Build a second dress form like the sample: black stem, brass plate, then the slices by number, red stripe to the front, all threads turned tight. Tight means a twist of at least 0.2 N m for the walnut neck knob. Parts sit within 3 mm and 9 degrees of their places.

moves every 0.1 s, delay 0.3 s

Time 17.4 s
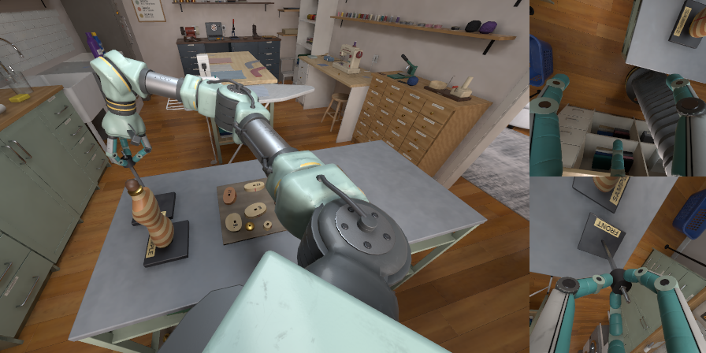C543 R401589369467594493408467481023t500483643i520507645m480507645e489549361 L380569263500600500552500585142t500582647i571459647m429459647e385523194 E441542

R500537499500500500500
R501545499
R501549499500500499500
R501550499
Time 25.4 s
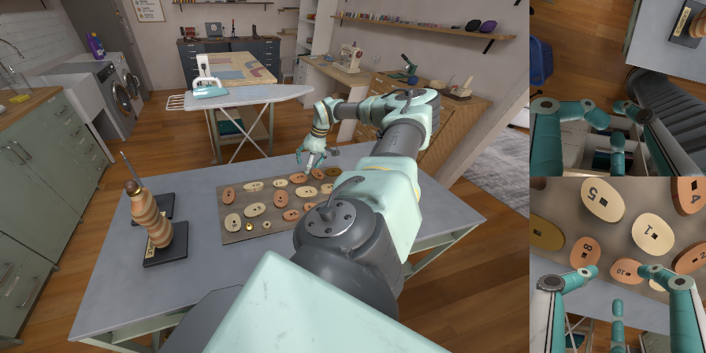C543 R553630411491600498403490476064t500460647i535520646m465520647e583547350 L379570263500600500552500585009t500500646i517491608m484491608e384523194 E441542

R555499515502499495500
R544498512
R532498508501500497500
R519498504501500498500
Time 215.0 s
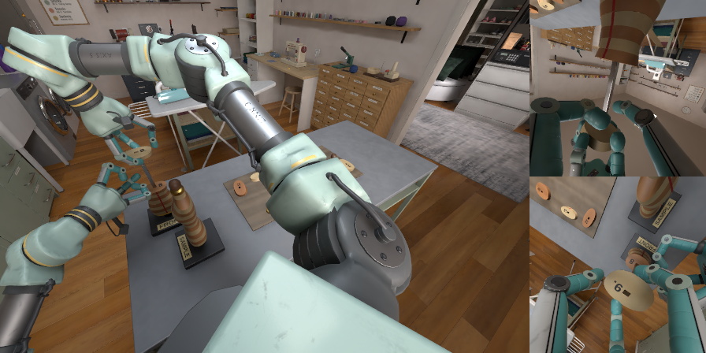C543 R419578361521595523416529454053t500469646i532516646m468516646e478526350 L410596354516514598426568503009t500500647i517491608m484490608e408606229 E441542

R501520498
R501514499
R501509498
R501503498
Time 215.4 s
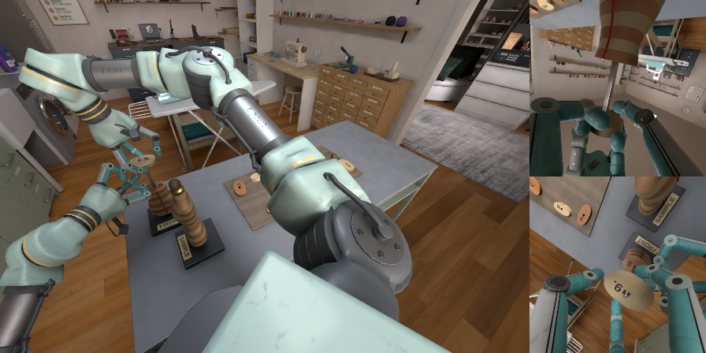C543 R419586361520595523416529454053t500469646i532516646m468516646e478531352 L410596354516514598426568503009t500500647i517491608m484490608e408606229 E441542

hold
hold
hold
Rt500499500i495500499m505500499
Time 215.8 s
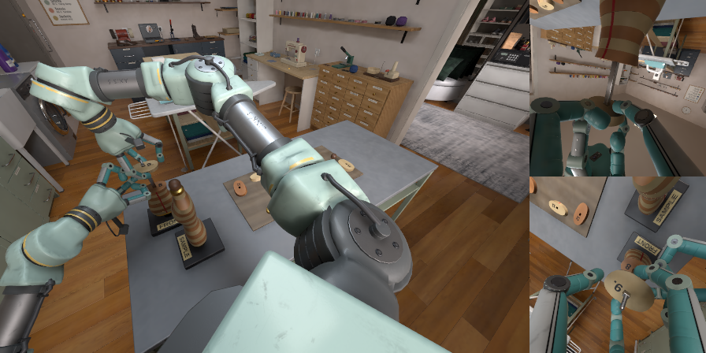C543 R419590361520595523416529454053t500469646i532516646m468516646e478533352 L410596354516514598426568503009t500500647i517491608m484490608e408606229 E441542

Rt500493501i500503500m500503500
Rt500488501i506506501m494506501
Rt500487501i507506501m493506501
Ri507505500m493505500
Ri504502500m496502500
Ri501501500m499501500
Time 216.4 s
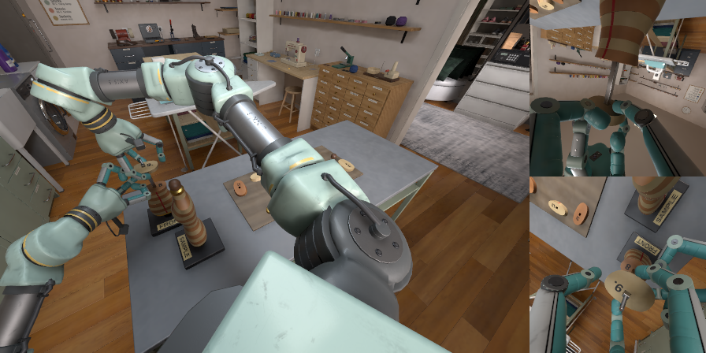C543 R419590361520595523416529454060t500463646i534518646m466518646e478533352 L410596354516514598426568503009t500500647i517491608m484490608e408606229 E441542

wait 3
R501496498 L501499498499500500500
R501492498 L501502498499499499500
R501484498 L502505499495497495500
R501476498 L502508499491493488500
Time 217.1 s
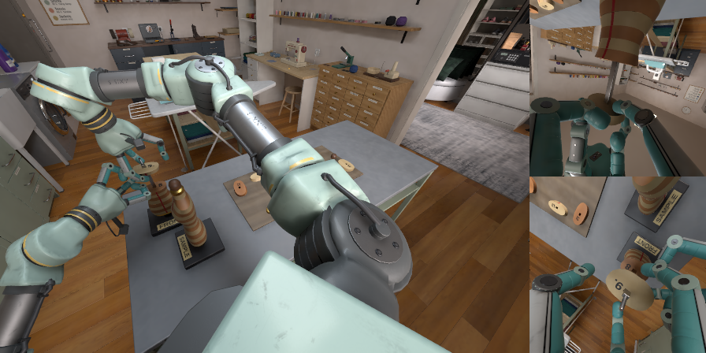C543 R419590361520595523416529454075t500454647i539523647m461523647e478533352 L410596354516514598426568503009t500500647i517491608m484490608e408606229 E441542

R503469500 L502508500485489481500
R508468502500498500500 L501509500480486476500
R517473507500495501500t500492500i507504500m493504500 L501508501477485474500
R528485512499491501500t500487500i512506500m488506500 L499508501476486473500
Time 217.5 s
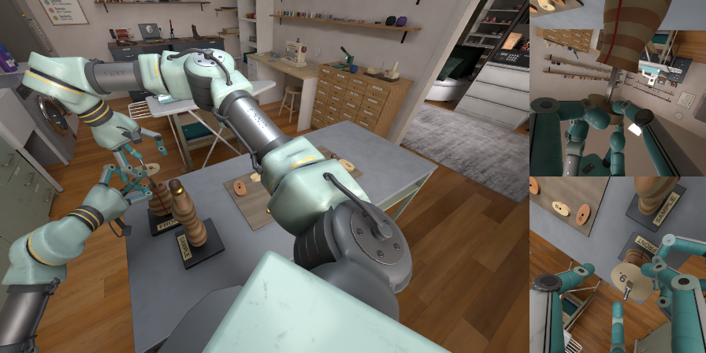C543 R419583361520595523416529454075t500454647i539523647m461523647e479528351 L410599355512521597435575491009t500500647i517491608m484490608e410608230 E441542

R540499518498487501500 L499509502476487473500
R549511523498484501500 L499508502477490473500
R554517526498483501500i502502500 L498509502479492477500
R556520527497482501500 L498509500484495483500
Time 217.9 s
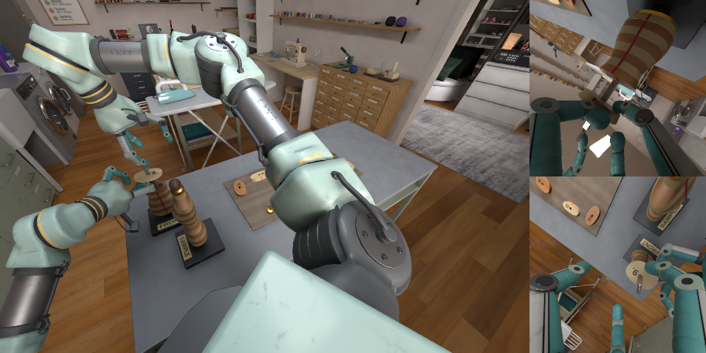C543 R425577365517596524419528448093t500445647i547527647m453527647e484524353 L410603355507542590461585463009t500500647i517491608m484490608e412605236 E441542

R556520526497482501500m500501500 L496508497490497490500
R556520526497481500500 L494506494495499495500
R555520526497482500500 L492504493
R555520526497482500500 L491504493
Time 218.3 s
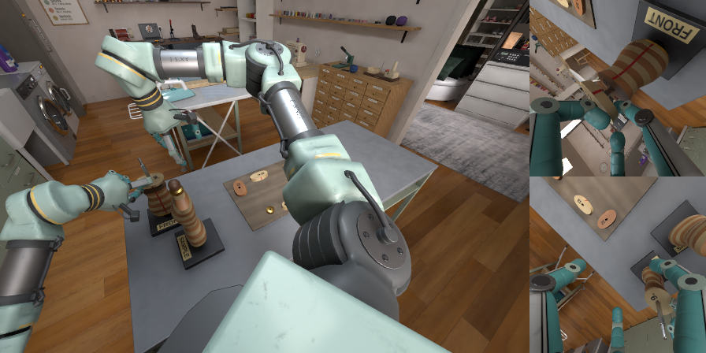C543 R443583374511597524432525431101t500442647i551529647m449529647e505528362 L409607356512560579487580441009t500500647i517491608m484490608e411596242 E441542

R555520526497482500500 L491502492
R555520526497481500500 L490499490
R555520526497481500500 L490491484
R554520526497482500500 L491482477499500500500
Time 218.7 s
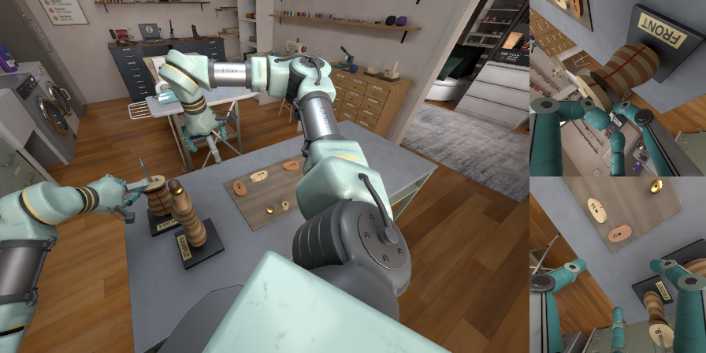C543 R465592385505598521451521415101t500442647i551530647m449530647e533538367 L406609354513562577490578439010t500499646i517491608m484490608e410595242 E441542

R555521525498482499500 L492476468498500501500
R554520525498482499500 L493473460495500501500
R554520525498482499500 L493473453493500501500
R554520525497482499500 L493473448491500501500
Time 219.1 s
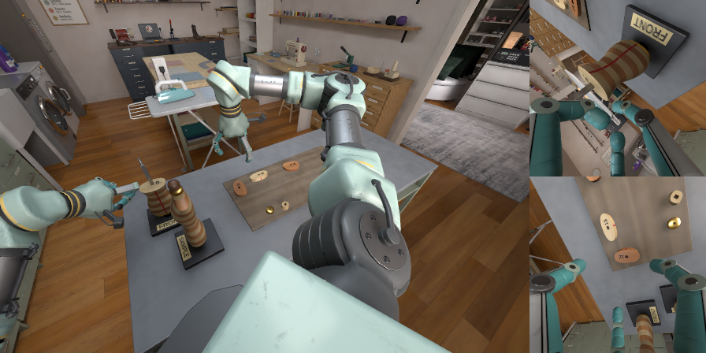C543 R483599394500598518471517406101t500442647i551530647m449530647e552546365 L402605347513563577490578438009t500500647i517491608m484490608e405594237 E441542

R555521524497481499500 L493474446490500502500
R555521524497481498500 L492475446490501502500
R554520524498481498500 L493477452491501501500
R553520525498482498500 L495482462492501500500
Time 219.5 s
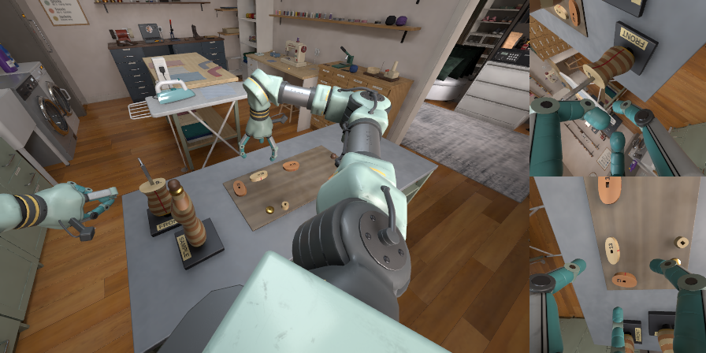C543 R502607403497599514493514401101t500442647i551530647m449530647e566554360 L399597330511570571488572431009t500500647i517491608m484490608e395589226 E441542

R553520524498482498500 L497488476495500500500
R554520524498482498500 L499494488497500500500
R552519522498482498500e506508494 L500497495
R547517520499484498500
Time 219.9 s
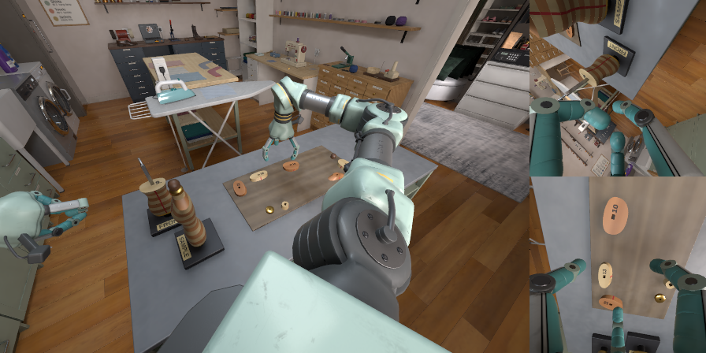C543 R518614411496599511513511401101t500442647i551530647m449530647e572557357 L397591317511576564487565425009t500500647i517491608m484490608e389583219 E441542

R537513515499487499500
R527508510500491499500
R516504505500494499500
R508501502
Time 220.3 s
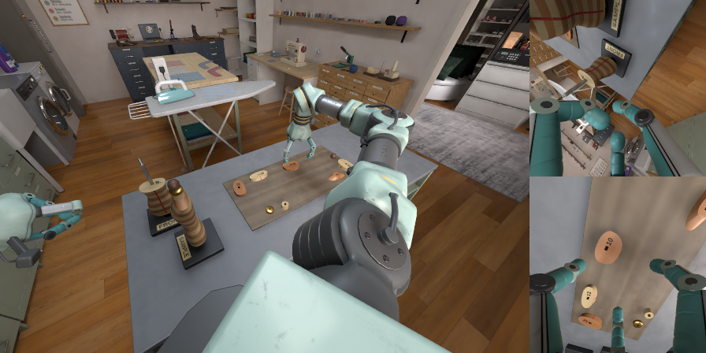C543 R536621419496600507533508406101t500442647i551530647m449530647e576560355 L397590316511577563487564424009t500500647i517491608m484490608e388581218 E441542

hold
hold
hold
hold
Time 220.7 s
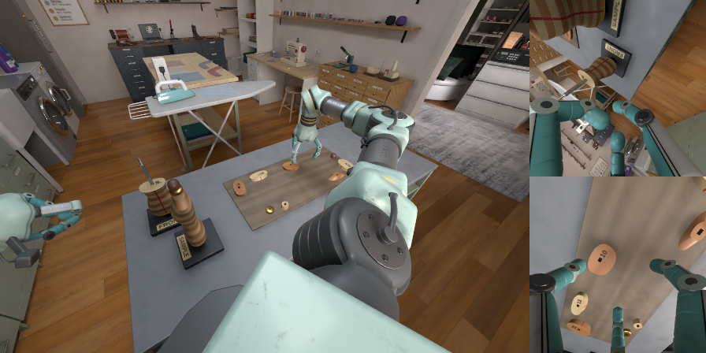C543 R542623422497600507539507408101t500442647i551530647m449530647e576560354 L397590315511577563487564424009t500500647i517491608m484490608e388581218 E441542

hold
R500497498
L500499499
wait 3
B499499501
B495493507
B487482518
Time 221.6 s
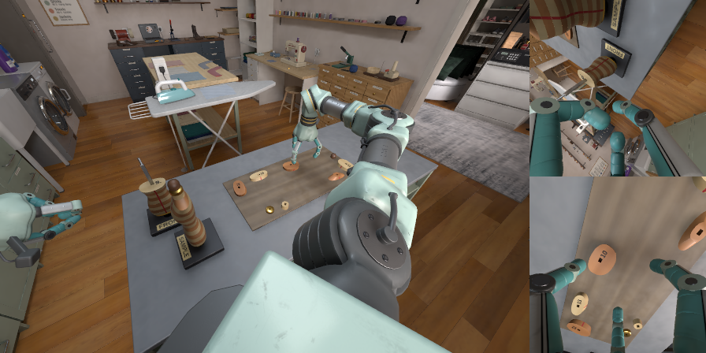C543 R542623422497600507539507408101t500442647i551530647m449530647e576560354 L396590316511577563487564424009t500500647i517491608m484490608e388581218 E441542

B478468530
R505500500 B471458540
B467451545
B466450547
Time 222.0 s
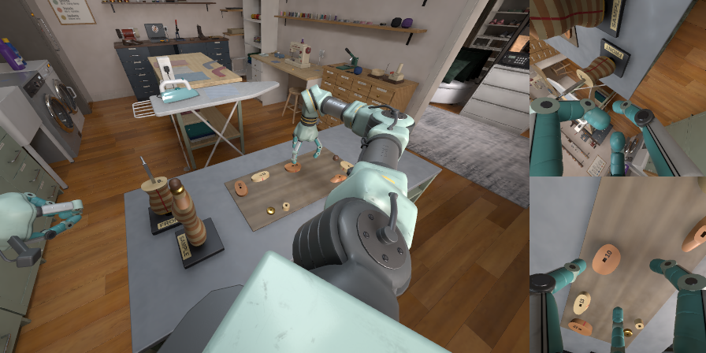C542 R543622422498600507539507408101t500442647i551530647m449530647e579560354 L398590316511577563488564424009t500500647i517491608m484490608e388581220 E441542

B469453544
B474462537
B482473525
B491487512
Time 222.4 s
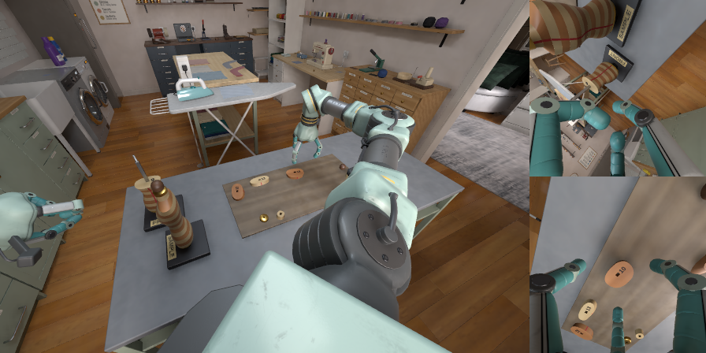C543 R541623422496600507539507408101t500442647i551530647m449530647e574560352 L397589316510577563487564424009t500500647i517491608m484490608e383581219 E441542

hold
hold
hold
hold
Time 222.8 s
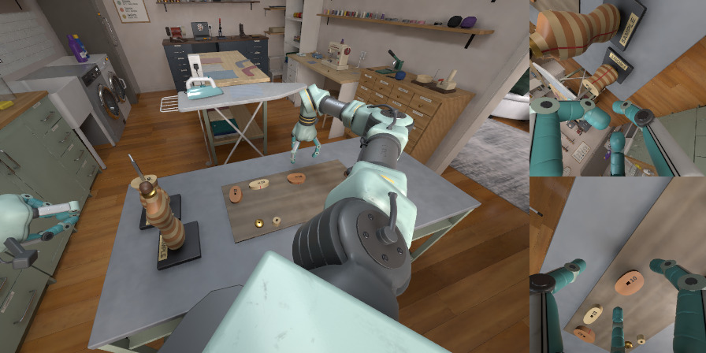C543 R540623421497600507539507408101t500442647i551530647m449530647e574560354 L395590315511577563487564424009t500500647i517491608m484490608e386581216 E441542

hold
hold
hold
hold
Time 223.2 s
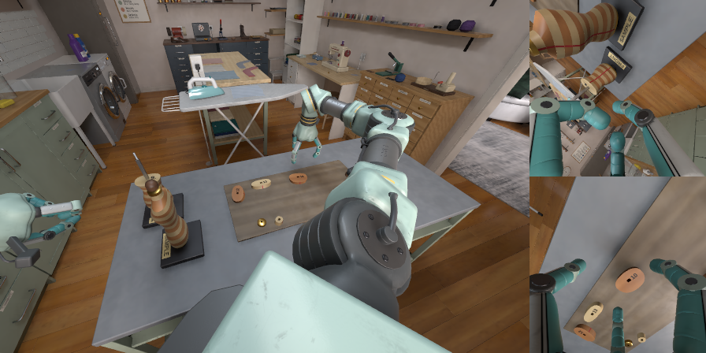C543 R542623422497600507539507408101t500442647i551530647m449530647e576560355 L397590316511577563487564424009t500500647i517491608m484490608e388581218 E441542

hold
hold
hold
R502504499
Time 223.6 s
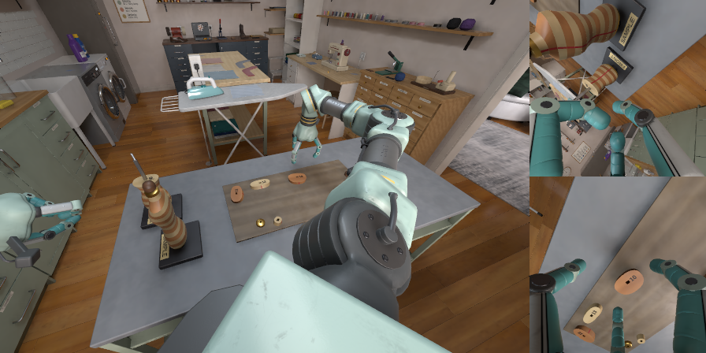C543 R541623421497600507539507408101t500442647i551530647m449530647e576560354 L396590316511577563487564424009t500500647i517491608m484490608e387581218 E441542

R502511498
R503521498
R503528498
R503527498
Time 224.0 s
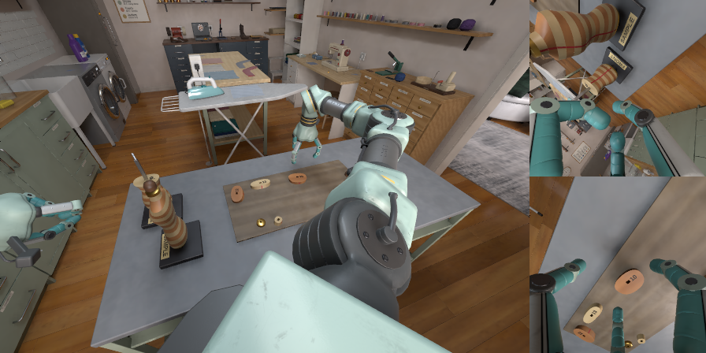C543 R542625422497600507539507408101t500442647i551530647m449530647e576560354 L397590316511577563487564424009t500500647i517491608m484490608e388581218 E441542

R503521498
R502511498
hold
hold
